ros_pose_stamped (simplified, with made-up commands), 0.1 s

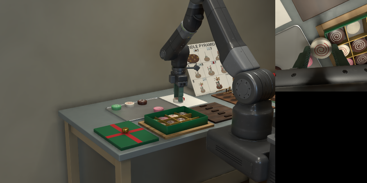R 575 7 90, 1 0 -100, -98 19 -1, 50. Base. Camera -1036 982 685, 87 -41 -29, -43 -90 -1
pose: {position: {x: 0.5753, y: 0.0067, z: 0.0900}, orientation: {x: -0.636, y: 0.771, z: -0.002, w: 0.002}}
gripper: {position: 0.0499}
base: {forward: 0.0000, left: 0.0000, turn_left: 0.000}

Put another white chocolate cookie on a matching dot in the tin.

pose: {position: {x: 0.5220, y: 0.0051, z: 0.0894}, orientation: {x: -0.636, y: 0.772, z: -0.001, w: 0.001}}
gripper: {position: 0.0475}
base: {forward: -0.0002, left: -0.0001, turn_left: 0.000}
